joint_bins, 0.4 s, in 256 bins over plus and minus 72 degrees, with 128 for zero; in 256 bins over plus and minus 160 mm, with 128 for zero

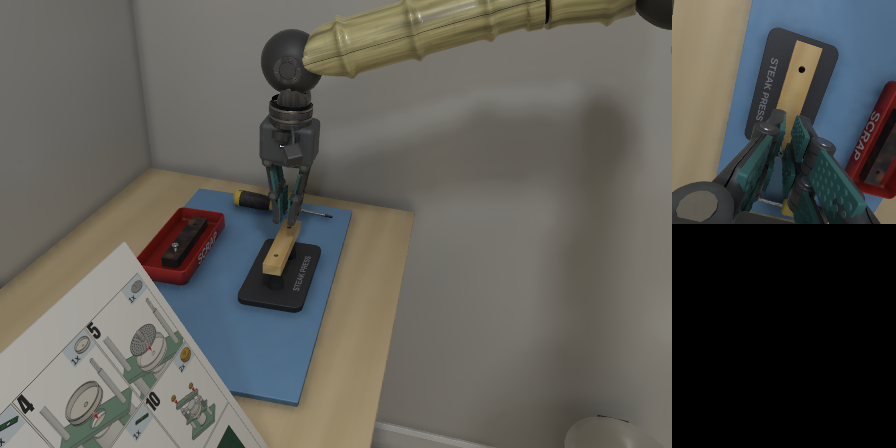R joints 147 44 23 97 -52 -69 -86, 742 -416 928, 1 1 -100, 95 33 1, 9. Torso joints 455. Base. Camera 346 209 1360, 38 -76 -53, -88 -48 7

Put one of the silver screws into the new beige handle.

128 128 127 129 127 130 129 1 128 128 128 128
